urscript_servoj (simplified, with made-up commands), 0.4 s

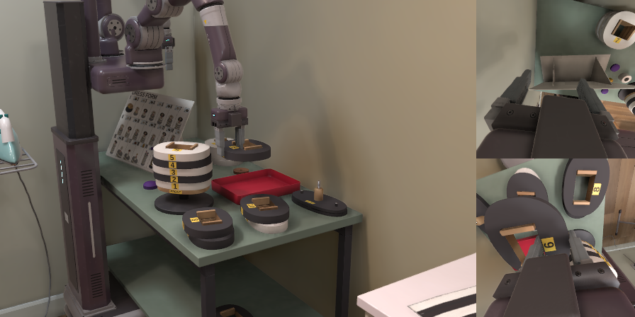R joints 78 51 8 99 0 21 15, 145 -596 935, 0 -2 -100, -100 6 0, 50. L joints 10 -12 43 119 -1 30 -10, 300 232 1080, -1 1 -100, 0 -100 -1, 94. Torso joints 825. Base. Camera -611 -1939 1366, 48 83 -28, 86 -51 -1
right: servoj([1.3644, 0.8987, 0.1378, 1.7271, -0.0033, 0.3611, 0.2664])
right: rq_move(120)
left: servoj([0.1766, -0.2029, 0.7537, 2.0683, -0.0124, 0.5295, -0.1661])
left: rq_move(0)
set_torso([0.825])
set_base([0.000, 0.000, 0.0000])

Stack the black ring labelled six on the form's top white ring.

right: servoj([1.4944, 0.6488, 0.2499, 2.0650, 0.0075, 0.1742, -0.3119])
right: rq_move(147)
left: servoj([0.1752, -0.2036, 0.7534, 2.0688, -0.0111, 0.5298, -0.1659])
